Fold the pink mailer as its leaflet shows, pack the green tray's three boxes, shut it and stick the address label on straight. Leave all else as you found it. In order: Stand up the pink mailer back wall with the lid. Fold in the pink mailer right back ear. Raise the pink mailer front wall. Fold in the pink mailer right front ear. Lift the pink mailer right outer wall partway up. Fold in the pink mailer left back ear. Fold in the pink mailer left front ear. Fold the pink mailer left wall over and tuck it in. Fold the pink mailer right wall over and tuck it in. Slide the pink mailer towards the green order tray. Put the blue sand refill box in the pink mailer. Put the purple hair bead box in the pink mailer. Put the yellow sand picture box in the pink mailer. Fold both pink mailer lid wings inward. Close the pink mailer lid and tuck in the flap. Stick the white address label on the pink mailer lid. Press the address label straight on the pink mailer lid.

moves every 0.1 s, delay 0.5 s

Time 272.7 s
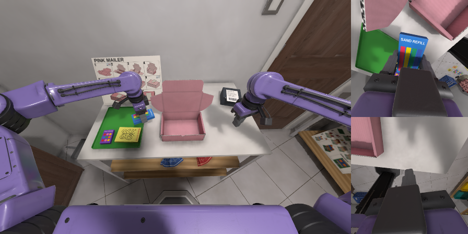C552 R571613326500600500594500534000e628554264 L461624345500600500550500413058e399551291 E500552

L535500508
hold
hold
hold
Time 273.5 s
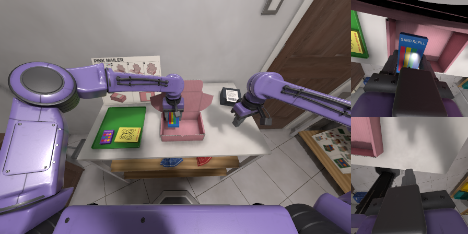C552 R571613326500600500594500534000e627554264 L499625344499600500600501503058e433542301 E500552

R500499500
hold
hold
L499520500
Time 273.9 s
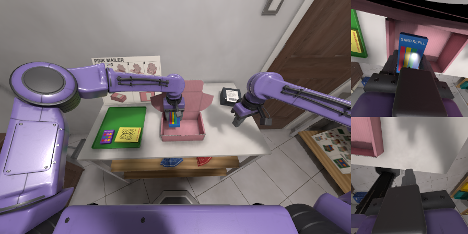C552 R571613326500600500594500534000e627554264 L500625344500600500600500504058e434542301 E500552

L498540500
L497559500e505528512
L498564500e506532512
L499557500
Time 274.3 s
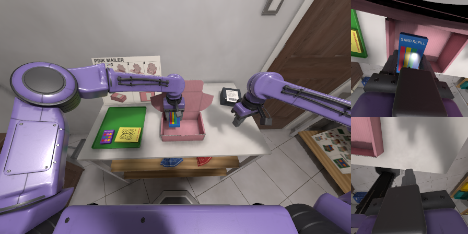C552 R571613327500600500594500534000e628554264 L500625344500600500600500503058e434542301 E500552

L499546499
L500529499
L500516499500500499514
hold
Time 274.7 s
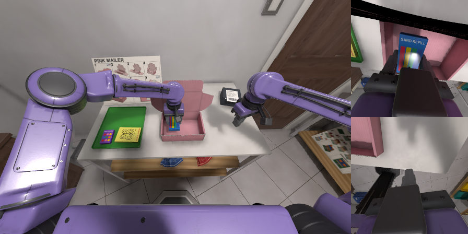C552 R571613327500600500594500534000e628554264 L499637344499600500600501504058e435546303 E500552

hold
hold
hold
L500499500
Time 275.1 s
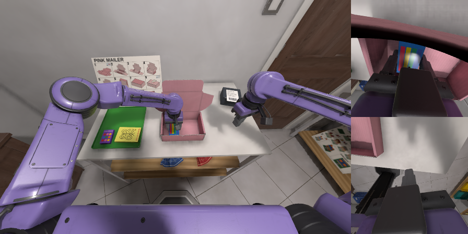C552 R571612327500600500594500534000e628554264 L499650344499600500600501503058e437554306 E500552

L500498500
hold
hold
hold
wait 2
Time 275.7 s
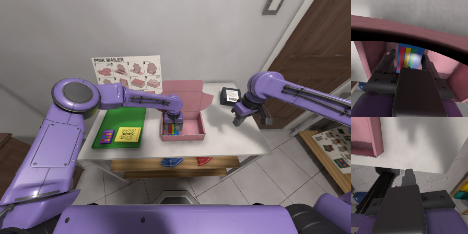C552 R571612327500600500594500534000e628554264 L499651344500600500600500503072e437555306 E500552

L500472500
L500445500e490471490
L500420500e487460485
L495416498e484460482
L473436495e469467481
L448463492500500501500e451477479
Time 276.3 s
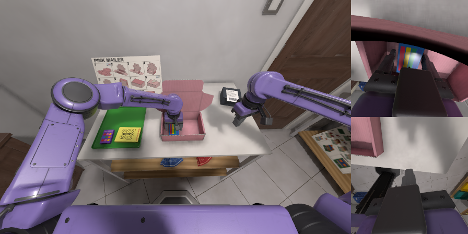C552 R571612327500600500594500534000e628554264 L499651344500600500600500503072e437554306 E500552

L426486490e436487477
L414498488e429495473
L410502486499499500500e428501468
L410503485e430505463
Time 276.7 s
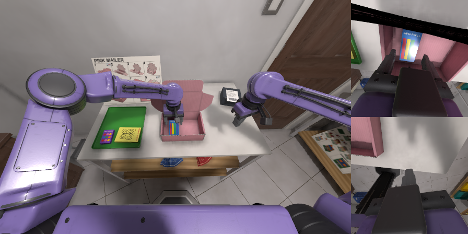C552 R571613327500600500594500534000e628554265 L499632345501600500600499504072e434545302 E500552

L411504485e433510459
L411504486499499501500e436514455
L410504486e440519452
L409504486499499501504e444524449
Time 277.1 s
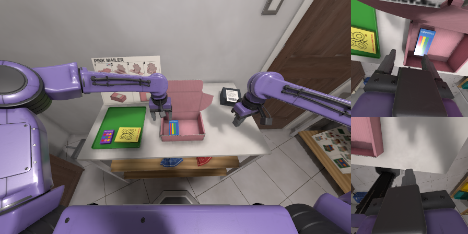C552 R571613327500600500594500534000e628554264 L481623342500600501600500504072e417539295 E500552

L410504486499499501500e449528446
L410505486e454534445
L411505485499499501500
L414505486499499501500
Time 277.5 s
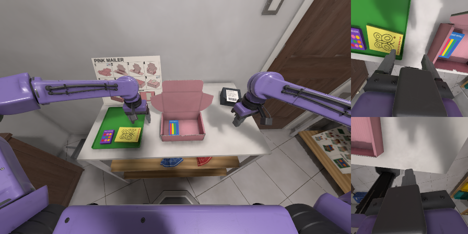C552 R571613327500600500594500534000e628554264 L454624338501600501600499505072e396541284 E500552

L436504489
L462503493499499501503
hold
L495501499500500501494
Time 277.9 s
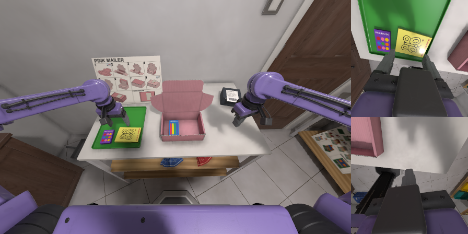C552 R571613327500600500594500534000e628554264 L424625334501600501600499506076e377552263 E500552

hold
hold
hold
hold
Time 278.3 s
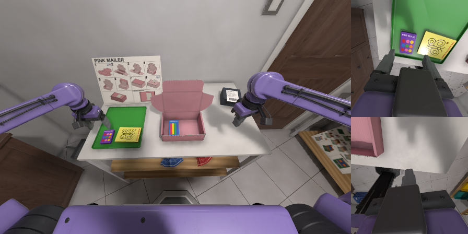C552 R571613327500600500594500534000e628554265 L405626331501600500600499507079e372559254 E500552

hold
hold
hold
hold
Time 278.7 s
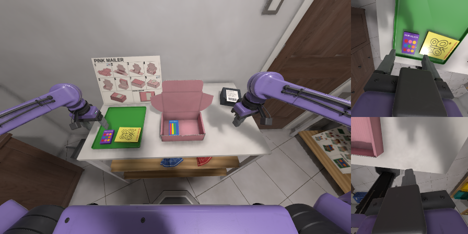C552 R571613327500600500594500534000e628554264 L404626330500600500600500506073e371560254 E500552

L500499501
hold
hold
hold
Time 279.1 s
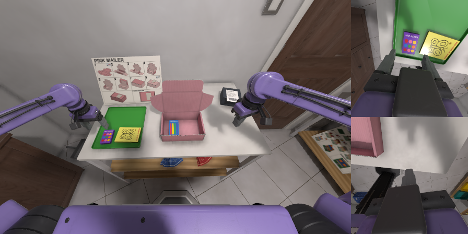C552 R571613327500600500594500534000e628554264 L404626330500600500600500506073e371560254 E500552

hold
R500481481 L500521502500500500497
R499465465 L500541504500500500506
R499463464 L500560505
R499476475500499500500 L500564504e505509520
L500556503
R500497497 L500543502
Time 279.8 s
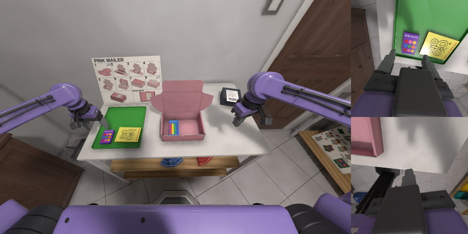C552 R571613327500600500594500534000e628554264 L404626331500600500600500506073e371559254 E500552

L500525502
L500512500501500500494
hold
L500501499500500500494
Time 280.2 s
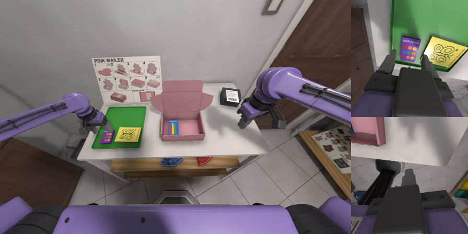C552 R571603318500600501594500534000e630555258 L404642332500600500600500507069e373561261 E500552

R500500500
L500500500500500500494
hold
hold
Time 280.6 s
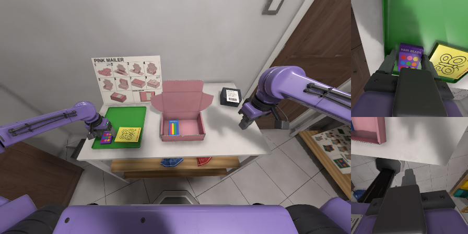C552 R571603317500600500594500535000e630555257 L404651332500600500600500507063e374562262 E500552

hold
L500500500500500500494
hold
L500496500
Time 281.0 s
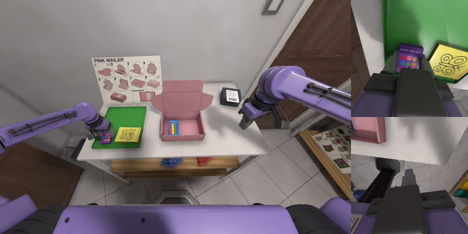C552 R571603317500600500594500535000e630554257 L404651332500600500600500506055e373562262 E500552

L500472500
L501445500
L500421501
L505415500e499484486
L528432501499499500500e507477503
L554457503e517469522
L577477505499498500500e527462537
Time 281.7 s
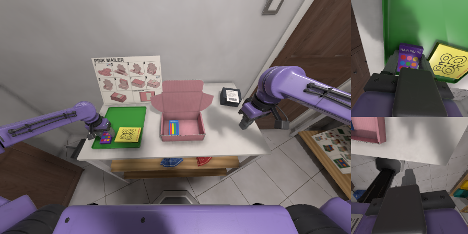C552 R571603317500600500594500535000e630555257 L404649332500600500600500506055e373562261 E500552

L589488506499497500500e536460545
L593492505500497500500e542463547
L594493504500497499500e549466548
L594494504501497499500e554470546
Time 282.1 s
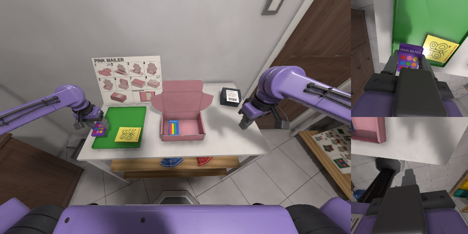C552 R571603317500600500594500535000e630555258 L406626333500600501600500507055e373558257 E500552

L594494505e559475545
L595494505500497499500e564479542
L595493506500497499500e568484539
L595493505500497499500e571488535
